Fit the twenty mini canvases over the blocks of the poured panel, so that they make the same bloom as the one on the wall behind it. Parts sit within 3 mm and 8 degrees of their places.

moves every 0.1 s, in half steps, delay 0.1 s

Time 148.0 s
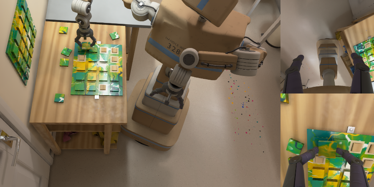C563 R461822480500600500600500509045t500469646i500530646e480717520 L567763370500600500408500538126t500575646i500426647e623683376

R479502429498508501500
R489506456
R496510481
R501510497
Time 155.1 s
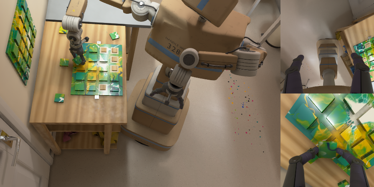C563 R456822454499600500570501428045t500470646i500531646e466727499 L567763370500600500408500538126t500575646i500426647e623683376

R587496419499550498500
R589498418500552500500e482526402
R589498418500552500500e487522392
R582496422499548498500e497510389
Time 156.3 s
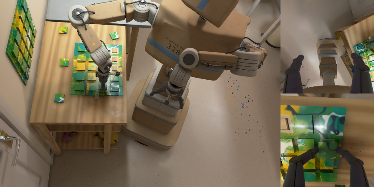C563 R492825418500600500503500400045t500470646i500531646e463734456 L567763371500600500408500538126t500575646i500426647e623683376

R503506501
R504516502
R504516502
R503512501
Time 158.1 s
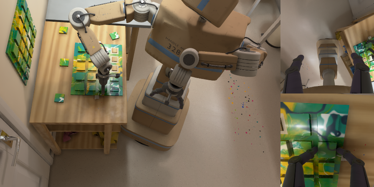C563 R492830418500600500503500400050t500467646i500534647e463736455 L567763370500600500408500538126t500575646i500426647e623683376

R502488503t500497500
R502474503
R495464498
R479460491
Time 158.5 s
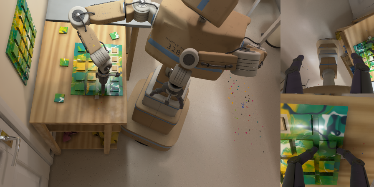C563 R492827419500600500504500400053t500465646i500534647e463735456 L567763370500600500408500538126t500575646i500426647e623683376

R449468483e497468506
R418484473503502501500t500501500
R394494463
R382496461500502500500
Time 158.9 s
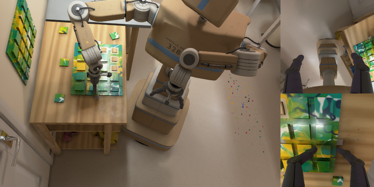C563 R478822414500600501503501400053t500465646i500534647e462730458 L567763370500600500408500538126t500575646i500426647e623683376

R376496460
R379496460499502503500
R387496463
R403498467
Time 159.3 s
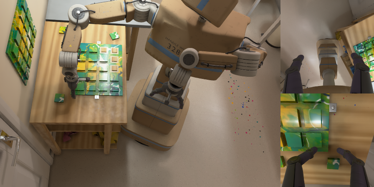C563 R452822405501600501501501400052t500465646i500534647e463729453 L567763370500600500408500538126t500575646i500426647e623683376

R415500472499502503500
R436506481
R455512486
R479514491
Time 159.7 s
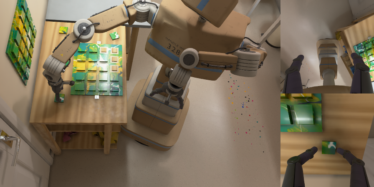C563 R435824399501600500500500400052t500465646i500534647e470733437 L567763370500600500408500538126t500575646i500426647e623683376

R495512496
R504506502
hold
hold
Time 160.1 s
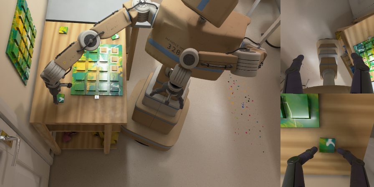C563 R433827398501600500500500400052t500465646i500534647e476738429 L567763370500600500408500538126t500575646i500426647e623683376

hold
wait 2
R507508505t500498500i500502500
R507518505
R506518503
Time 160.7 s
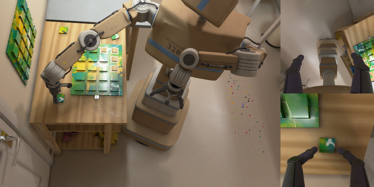C563 R433828398500600500500500400053t500465646i500534647e476739429 L567763370500600500408500538126t500575646i500426647e623683376

R506516503
R506510503
R506504503
R505500504
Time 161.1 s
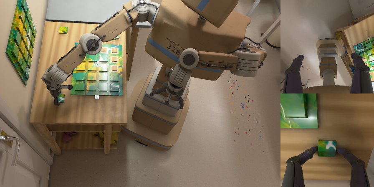C563 R433832398500600500500500400056t500463646i500536647e478743427 L567763370500600500408500538126t500575646i500426647e623683376

hold
hold
Ri500501500
hold
Rt500512500i500488500
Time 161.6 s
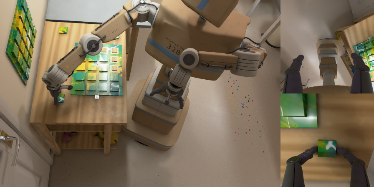C563 R433833398500600500500500400056t500463646i500536647e478743427 L567763370500600500408500538126t500575646i500426647e623683376

hold
Rt500507500i500489500
Rt500502499i500495499
Rt500506497i500488496
Rt500511496i500483495
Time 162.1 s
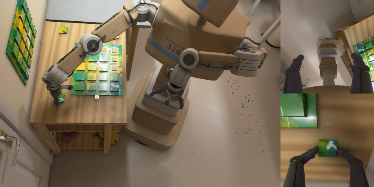C563 R433832398500600500500500400046t500469647i500532647e478743427 L567763370500600500408500538126t500575646i500426647e623683376

Ri500484496
R507494505t500513497i500484496
hold
hold
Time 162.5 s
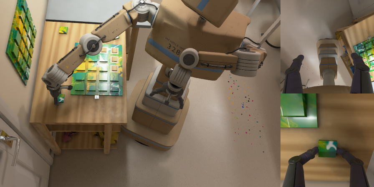C563 R433833398500600500500500400045t500470646i500531646e478743427 L567763370500600500408500538126t500575646i500426647e623683376

hold
hold
R506478503
R508462507
R516456516500488500500e463454537
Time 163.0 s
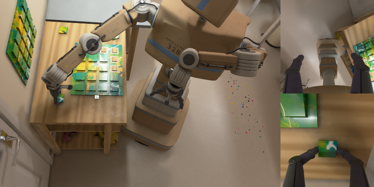C563 R432830398500600500500500400045t500470646i500531646e478742428 L567763370500600500408500538126t500575646i500426647e623683376

R525456525500472500500e446446567
R538464538500448500500e447446590
R553478548500428500500e456460589
R564488556502414499500
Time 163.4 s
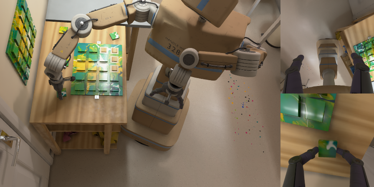C563 R437823404499600500527500404045t500470646i500531646e467731442 L567763371500600500408500538126t500575646i500426647e623683376

R567494561502406499500
R569498565501400497500
R567498566501400497500
R567498566502402499500
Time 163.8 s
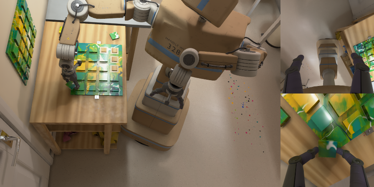C563 R452822419499600500588501452045t500470646i500531646e461726465 L567763370500600500408500538126t500575646i500426647e623683376

R567496566502402499500
R566496564503400498500
R566498564503400498500
R564498565502402499500
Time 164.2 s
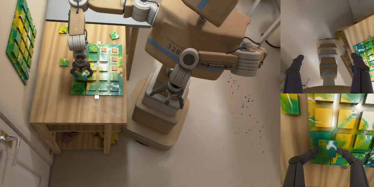C563 R464822430499600500599501515045t500470646i500531646e461727476 L567763370500600500408500538126t500575646i500426647e623683376

R564498565501402497500
R563496563501402497500
R563496563502402499500
R563498563502404499500
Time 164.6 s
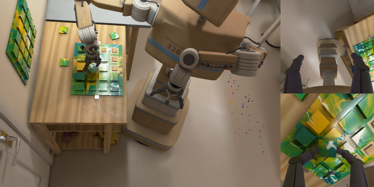C563 R477822444500600500563500577045t500470646i500531646e463729488 L567763370500600500408500538126t500575646i500426647e623683376

R559498559502410499500
R543496544500432500500
R530496529500456500500
R518498515502478499500
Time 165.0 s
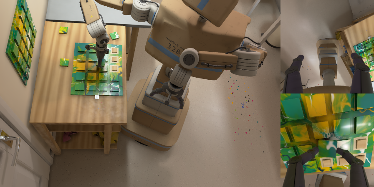C563 R488822456499600500508500600045t500470646i500531646e466730497 L567763371500600500408500538126t500575646i500426647e623683376

R507498505502492499500
hold
hold
hold
B494501502
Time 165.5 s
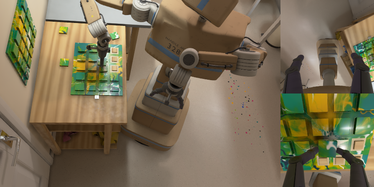C563 R489822456500600500504500600045t500470646i500531646e466730497 L567763370500600500408500538126t500575646i500426647e623683376

B481502505
B466502509
B454503513
B446504515
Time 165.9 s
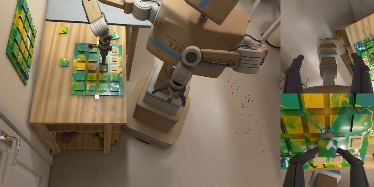C563 R492822461500600501503499600045t500470646i500531646e469730503 L572763376500600501407500537126t500575646i500426647e628683383

B443504515
B444504515
B452504513
B465503509
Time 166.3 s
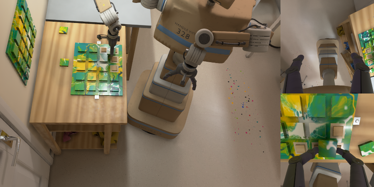C563 R503822478500600500498500600045t500470646i500531646e477730517 L586762397500600500405500533126t500575646i500426647e641683406

B479502506
hold
hold
hold
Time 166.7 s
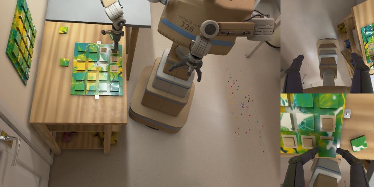C563 R507822485500600500496500600045t500470646i500531646e480730523 L592763406500600500405500531126t500575646i500426647e646683415

hold
hold
hold
hold
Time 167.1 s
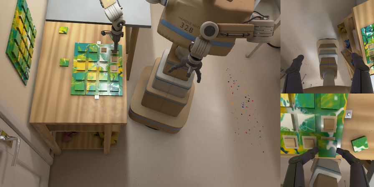C563 R507822485500600500496500600045t500470646i500531646e480730524 L592763405500600500405500531126t500575646i500426647e646683415

hold
hold
hold
R501512502
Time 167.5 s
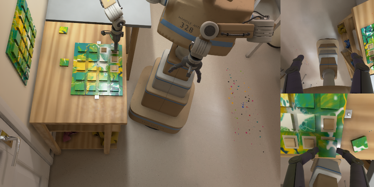C563 R506822485500600500496500600045t500470646i500531646e480730523 L591763405500600500405500531126t500575646i500426647e646683415

R499526503
R501530502
R501524502
R503516501
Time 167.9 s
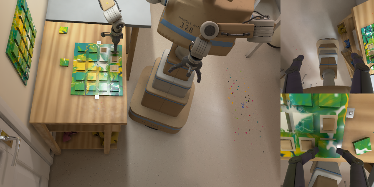C563 R506828485500600501496499600045t500470646i500531646e480731521 L591763405500600500405500531126t500575646i500426647e646683415

R503510501
hold
hold
hold
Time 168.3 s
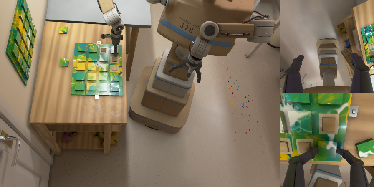C563 R506830485500600501496499600045t500470646i500531646e479731521 L592763405500600500405500531126t500575646i500426647e646683415

Rt500506499i500491498
Rt500499500i500499500
Rt500498500i500502500
Rt500496500i500504500
Rt500496500i500504500
hold
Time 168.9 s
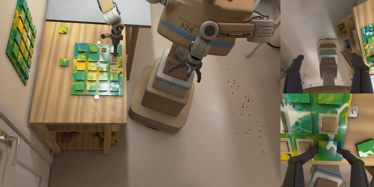C563 R506830485500600500496500600051t500466646i500534646e479731521 L591763405500600500405500531126t500575646i500426647e646683415

Rt500498500i500501500
hold
R502490503t500499500
R502476503
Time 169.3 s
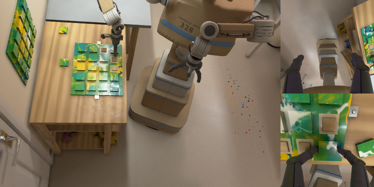C563 R506830485500600500496500600055t500464646i500536646e479731521 L591763405500600500405500531126t500575646i500426647e646683415

R501464506498506501500
R500460516500518500500
R496468534500538500500
R492484555500560500500
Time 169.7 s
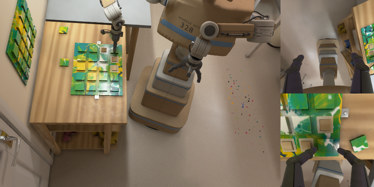C563 R505823488500600500510500599056t500463646i500536646e482730530 L592763405500600500405500531126t500575646i500426647e646683415

R490494572500576500500e545484587
R492498580500586500500e553480594
R497498580501586502500e563482586
R503498574500582500500e565484578
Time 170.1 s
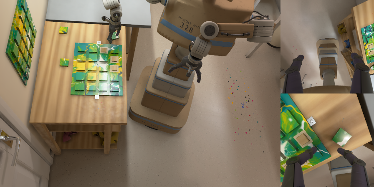C563 R503822502500600500559500581056t500463646i500536646e490727545 L591763406500600500405500531126t500575646i500426647e646683415

R506502563500568500500e561488564
R507510544500546500500
R505514525501526502500
R502516508
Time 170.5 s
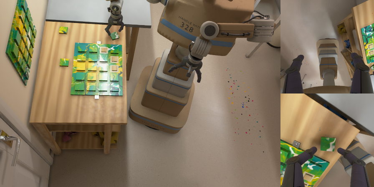C563 R504824514500600500588500548056t500463646i500536646e503725559 L592763406500600500405500531126t500575646i500426647e646683415

R504512502500502500500
R503504501
hold
R503498501
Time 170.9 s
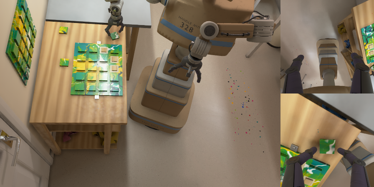C563 R504827515500600500589500546056t500463646i500536646e503726559 L592763405500600500405500531126t500575646i500426647e646683415

hold
hold
R503508501
R503518501
R503520501
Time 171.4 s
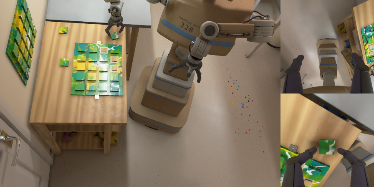C563 R504829514500600500589500546056t500463646i500536646e502727559 L592763405500600500405500531126t500575646i500426647e646683415

R503518501
R503512501
R503506501
hold
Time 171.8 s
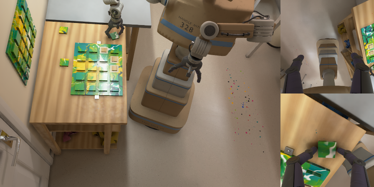C563 R504832515500600500589500546056t500463646i500536646e502729558 L592763405500600500405500531126t500575646i500426647e646683415

hold
hold
Rt500512500i500488500
hold
Rt500507500i500493500
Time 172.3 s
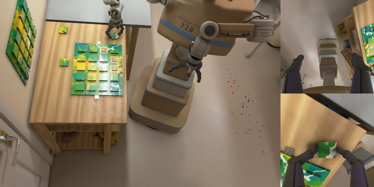C563 R504832514500600500589500546046t500469646i500532647e502729558 L592763405500600500405500531126t500575646i500426647e646683415

Rt500501499i500495499
R501498502t500506498i500488497
Rt500510497i500484495
Ri500485496
Rt500513497i500483496
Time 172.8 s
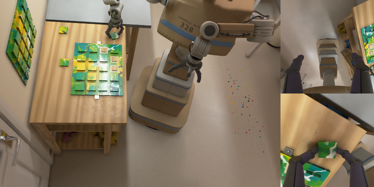C563 R504832515500600500589500546045t500469646i500530646e502729558 L591763405500600500405500531126t500575646i500426647e646683415

hold
hold
R503480501e503494505
R502464499500498500500e506488506
R497456490500488500500
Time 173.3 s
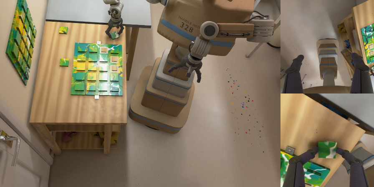C563 R504829514500600500589500546045t500469646i500531646e503728559 L592763405500600500405500531126t500575646i500426647e646683415

R490458478500474500500
R480468456500450500500
R471482436500430500500
R464490424500418500500
